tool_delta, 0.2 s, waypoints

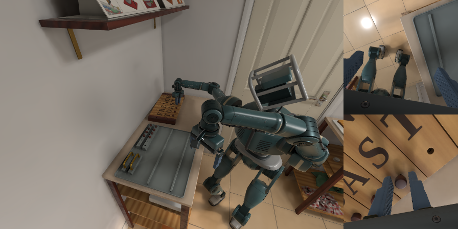R 50 794 1227, -1 100 1, 72 0 69, 25. L 121 495 390, 0 100 0, -61 0 79, 110. Base. Camera 854, -1 60 80, 100 1 0

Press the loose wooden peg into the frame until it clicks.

R500500498500500500506 L500500500 B500500500
